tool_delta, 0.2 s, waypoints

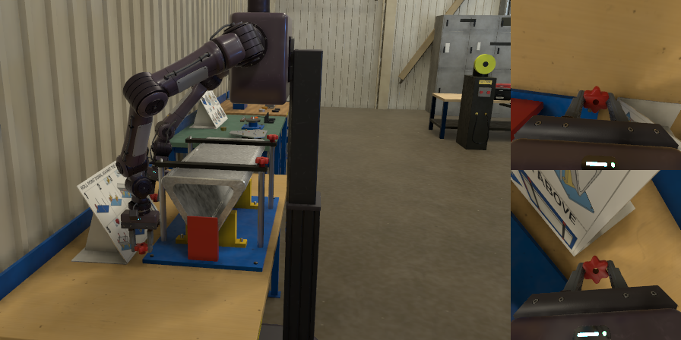R -406 653 1919, -13 98 -16, -79 0 62, 42. L -349 652 1418, 0 100 0, -100 0 6, 42. Base. Camera 715, 0 27 96, 100 -2 0

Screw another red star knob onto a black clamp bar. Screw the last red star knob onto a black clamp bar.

R501500491499499494490 L505506497500500500490
